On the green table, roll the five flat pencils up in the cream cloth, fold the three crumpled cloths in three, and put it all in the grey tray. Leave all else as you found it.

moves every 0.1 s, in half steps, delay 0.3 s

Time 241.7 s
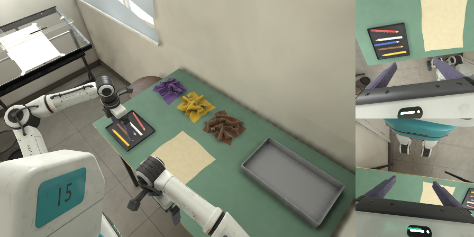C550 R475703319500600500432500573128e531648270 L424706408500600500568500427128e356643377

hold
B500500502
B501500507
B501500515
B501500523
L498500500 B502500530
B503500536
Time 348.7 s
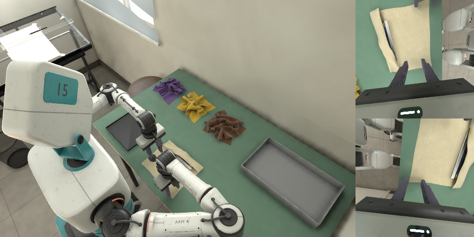C550 R478751354500600500573500569044e525673296 L456743397501600500427501432047e405687452

R500506500 L467520496
R500506500500500500497 L475522497
R500504500 L483522496
R498504498 L490520499
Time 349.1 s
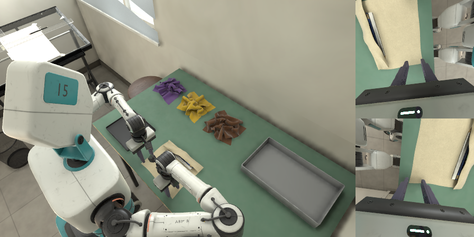C550 R478752354500600500573500569044e525673297 L445747395501600500427501432043e400688455

L496516500
R500502500 L498512500
R500502500 L500508500
R500502500 L500506500
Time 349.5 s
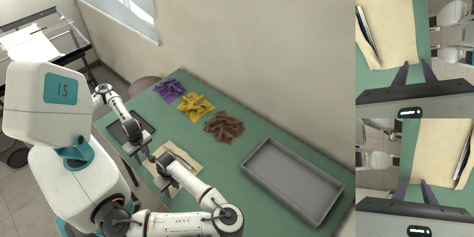C550 R478754354500600500573500569043e525674297 L441752395501600500427501431043e397691455

hold
hold
hold
R500502500 L500502500
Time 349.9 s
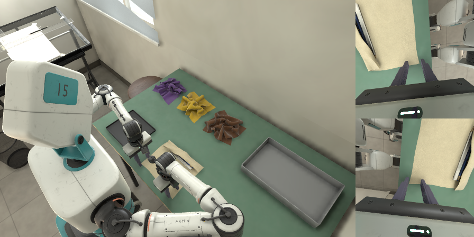C550 R477754354500600500573500569041e525674297 L441754395501600500427500432043e397692455

R500506500 L502506500
R498510500 L502510500
R498512502 L502512502
R500512502 L502512502
R500512502 L500512502
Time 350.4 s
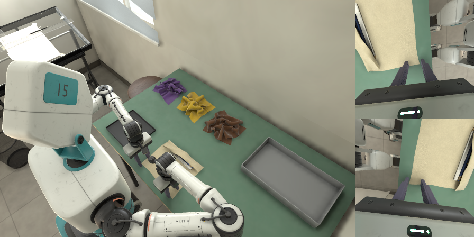C550 R477755354500600500573500569041e525675297 L441755395500600500427500432043e397693455

R498510500 L500510502
R498506500 L502508502
R500504500
hold
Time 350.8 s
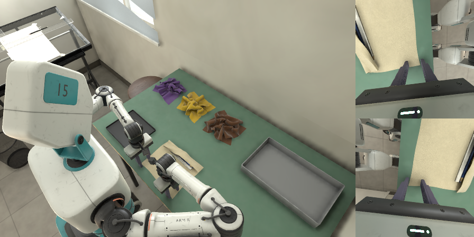C550 R477758354500600500573500569041e525676298 L441758395500600500427500432043e396694455

hold
R500502502498500500497 L502502502500500500495
R502502504498500500493 L504502503500500500491
L504502503
R504502503500500500489 L504502503498500500487
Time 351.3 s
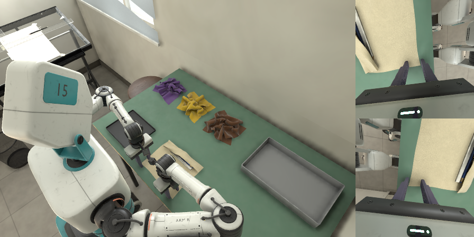C550 R477758354500600500573500569041e525677298 L441758395500600500427501431043e396694455

R505502505 L505502505
R507502505500500500485 L504502503500500502497
R505502505 L504502503
R502502502 L504502503500500500500
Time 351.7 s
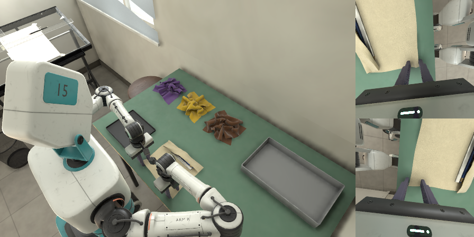C550 R477758355500600500573500569041e525677299 L442758396501600500427500431029e396694455

hold
R502502502
hold
hold
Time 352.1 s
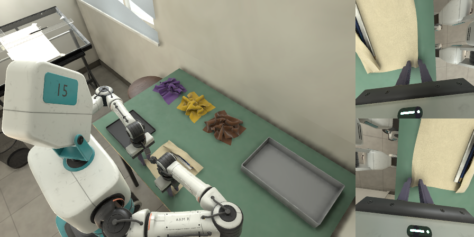C550 R478758356500600500573500569026e525677299 L443758396500600500427500432026e396694455

R504502503500500500497 L502502504500500500496
R504502503500500500493 L504502503500500500492
R504502503 L504502503
R505502505502502500490 L504502503500500500495
R507502505 L504502503
R506502503500500500490 L504502503500500500497
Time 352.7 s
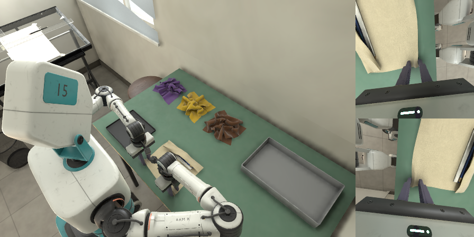C550 R479758356500600500573500569026e525677299 L443758396500600500427500432026e396694455

R504502503500500500490 L504502503
R504502503500500500492 L504502503500500500494
R505502505500500500494 L507502505500500500494
R507502507 L507502507500500500495
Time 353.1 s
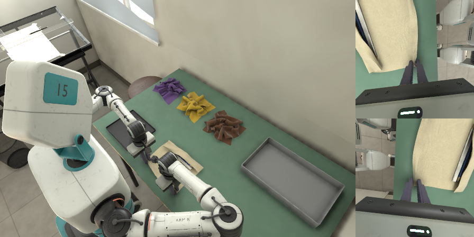C550 R479758357500600500573500568016e525677298 L444758397500600500427500431012e396694455

R507502505500500500495
hold
hold
hold
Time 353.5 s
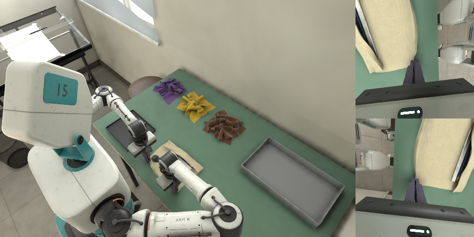C550 R480758357500600500573500568003e525677299 L444758398500600500427500432002e396694455

hold
R502496502 L502494502
R502488502 L502488502
R500480502 L500484500
R500478502 L500480500
R502478502e500482498 L502480502
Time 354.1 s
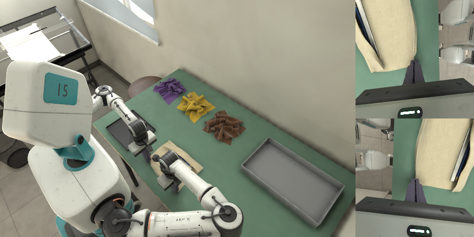C550 R481757358500600500573500568002e525676299 L445757399500600500427500431002e396694455

R504478502 L502478504
R504476503 L504478503
R505476505 L504478503
R507476505 L505476505
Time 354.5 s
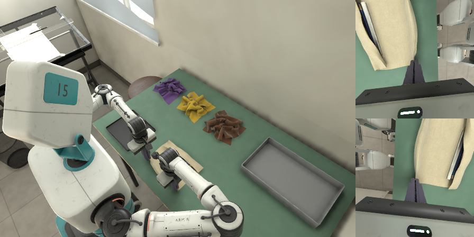C550 R481752358500600500573500568002e525674298 L445753399500600500427500432002e396692455

R509474505 L507474507
R509472509 L509474507
R509472511 L511474507
R511472511 L511474511
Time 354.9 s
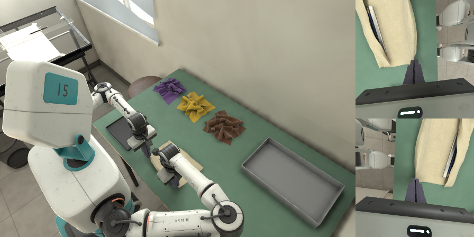C550 R482747359500600500573500568002e525671298 L446747400500600500427500432002e397689456

R514472512 L512476513
R516474514 L514476512
R518474516 L516474514
R518474518 L518476516
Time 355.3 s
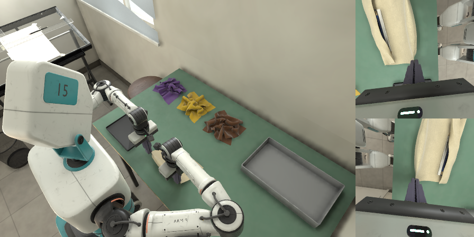C550 R485740361500600500573500568002e525668298 L449742402500600500427500432002e398686456

R520476518 L518478518
R522478519 L520478520
R523480521 L522480519
R525482523e497488510 L523484521e502472500
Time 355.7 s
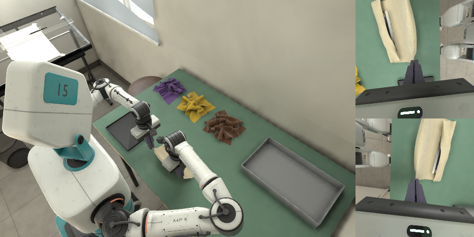C550 R489735365500600500573500568002e524666299 L452736405499600500427499432002e398683456

R527484525e497488512 L525486523e496462498
R527486527e498492514 L527486525e502474500
R529488527 L527488525500500498500
R529492527 L527492525
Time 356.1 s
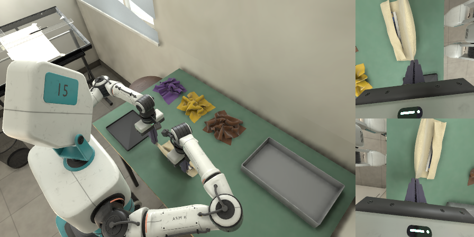C550 R494730370500600500573500568002e524664300 L457732410499600500427500432002e399679455

R529496527 L527496525
R530498529 L527498527
R530500529 L527500527
R529504527 L527502525
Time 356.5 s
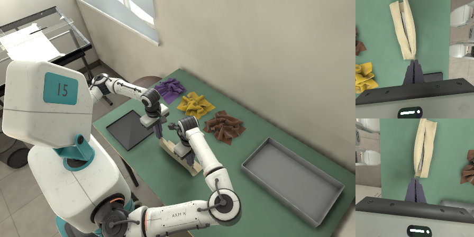C550 R501728376500600500573500568002e523663304 L463730415500600499427500432002e400675455

R529508527 L527506525
R529510527 L527510525
R529512527 L527512525
R527516525 L525514523
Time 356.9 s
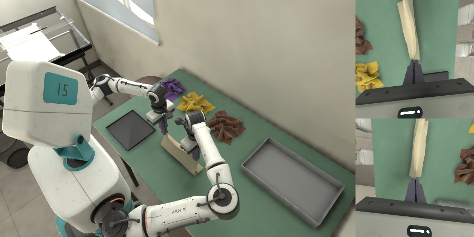C550 R507728382500600500573500568002e523664308 L469730421500600499427500432002e402675454

R525518523 L523516521
R523520521 L522520519
R522524519 L520522518
R520526518 L520522518
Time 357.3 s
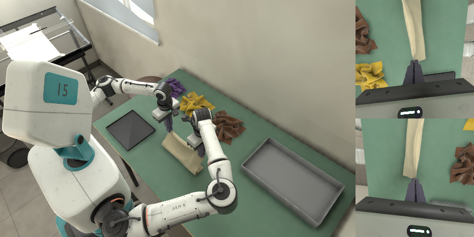C550 R513731388500600500573500568002e523665313 L475733426500600500427500432002e405676452

R518526516 L518522516
R516526514 L516524514
R514526514 L514526512
R512528513 L511526511
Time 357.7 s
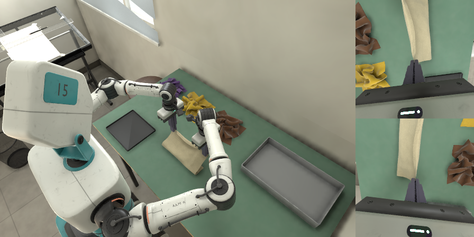C550 R518737392500600500573500568002e522668317 L480737431500600500427500432002e407679451

R511530509 L509526509e504506498
R509528507 L507526507e506504497
R507526507 L507524505
R505526505 L504524503
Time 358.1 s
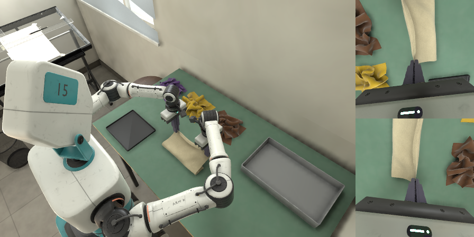C550 R521743395500600500573500568002e522671320 L483743433500600500427500432002e409681450

R502526504e499506506 L504524503
R502524502e499502506 L504524502
R502522502e500508500 L502522502
R502522500 L500520502
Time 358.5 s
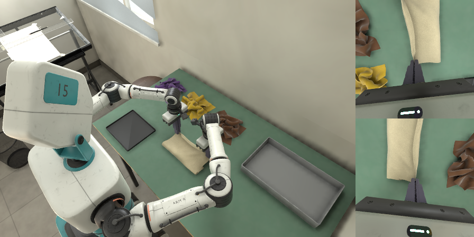C550 R522749396500600500573500568002e521674321 L484749434500600500427500432002e410683449

R500522498 L500520500e500520498
R500520498 L500518498
R498516498 L498514498
L498508498
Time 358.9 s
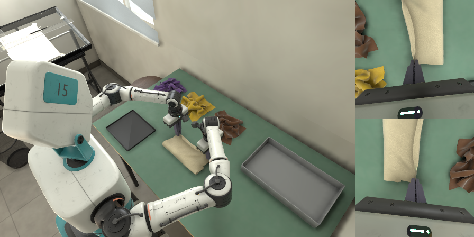C550 R523754396500600500573500568002e521676322 L484754435500600500427500432002e410685449

R500502500 L500504500
hold
hold
R502500502500500500510 L502498504500500500510
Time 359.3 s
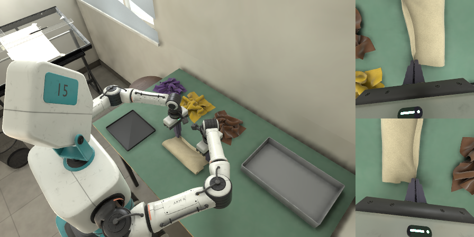C550 R522757396500600500573500568002e521678322 L484756434500600500427500432002e410688449

R505500505500500500524 L507498505500500500524
R507500509 L509498507
R509498509500500500524 L509498509500500500526
R509498507 L507498509
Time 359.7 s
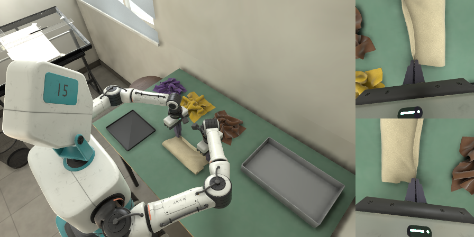C550 R523757396500600500573500568002e521678322 L484756435500600500427500432002e410688448

R507498505 L507498505
R505496505 L506496503
R505494505500500500503 L504496503500500500504
R507494505 L505494505
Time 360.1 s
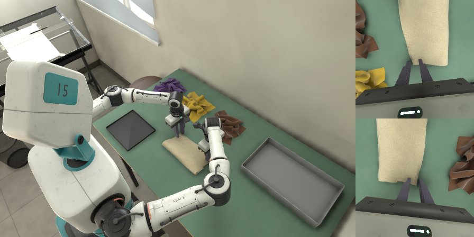C550 R525757398500600500573500568029e521678324 L486756436500600500427500432028e411688447

R507492507 L507492507
R507490509 L509490509
R509486507500500500503 L509486509500500500503
R509484505 L507484507
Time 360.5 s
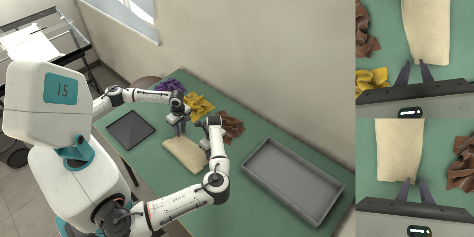C550 R526755399500600500573500568032e520678325 L487755438500600500427500432032e412687447

R507482505500500500505 L504482503502500500504
R508476503 L502478500
R510470499500500500506 L501474494500500500506
R511462495 L499470488
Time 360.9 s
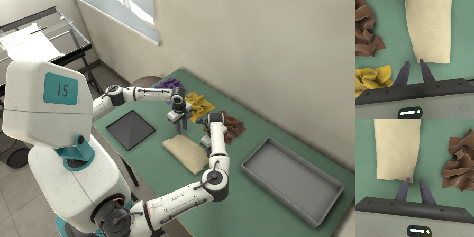C550 R528752401500600500573500568040e519677326 L489752439500600500427500432039e414686446

R515458490500500500504 L496468482500500500505
R515458488 L496472480
R513460488 L495480478500500500504
R511464489 L495492472
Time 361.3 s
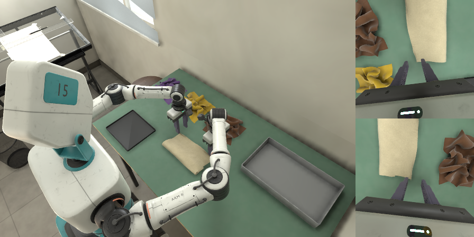C550 R530745400499600500573500568050e519674326 L489745437500600500427500432050e414683446

R511468489500500500503 L492500467500500500505
R511470489 L491504461
R511470489 L491504455498500502504e502498498
R511470489 L490504449
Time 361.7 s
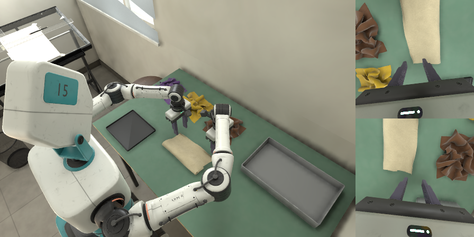C550 R533736398499600500573500568053e520670324 L488742432501600500427501432059e414682446

R509472489 L489504445500500500504
R509474491 L490506447
R507478491500500500503 L490506451
R507482493 L491506455
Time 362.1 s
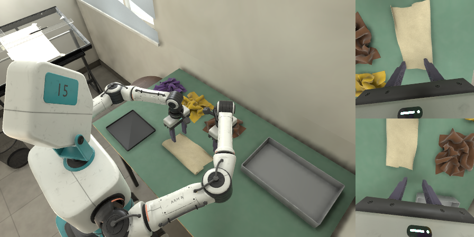C550 R535729395500600500573500568053e520667322 L486743421500600500427500432067e415682446

R507484495 L491504461498500500503
R505488495 L495504472
R502492498 L498502482
R502496498
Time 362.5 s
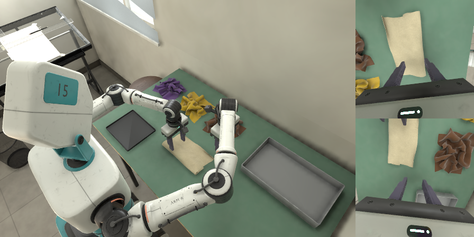C550 R537725393499600500573500568053e520665320 L484744411500600500427500432070e416683444

L498500498
R500500500
L500500500
hold
